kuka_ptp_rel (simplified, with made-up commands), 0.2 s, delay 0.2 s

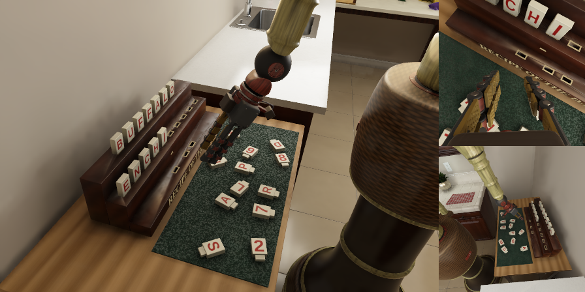R joints -43 30 32 104 5 -15 -14, 479 415 120, 37 32 -87, 77 -63 10, 42. Torso joints 413. Camera 76 970 645, 45 -67 -60, -81 -59 5

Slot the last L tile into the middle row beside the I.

PTP_REL {A1 -0.37, A2 0.98, A3 -1.65, A4 -0.37, A5 1.74, A6 4.34, A7 -2.91}
